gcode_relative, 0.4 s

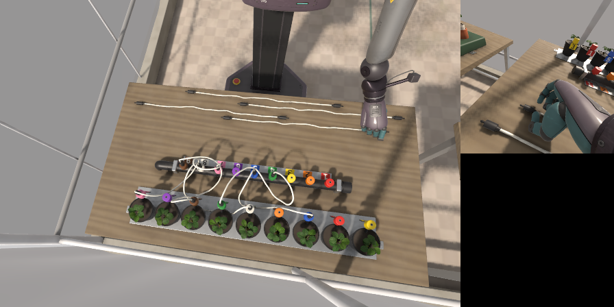R 430 416 19, -1 37 -93, 100 1 0, 10, tips 17 29 106, 17 65 108, 6 43 74, -10 40 66, -21 39 60. Base. Camera 865 16 909, -30 -11 -95, -15 99 -7

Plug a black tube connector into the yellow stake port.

G91 G1 X0.0 Y4.7 Z-19.2 A0.0 B0.0 C0.0 S10.6
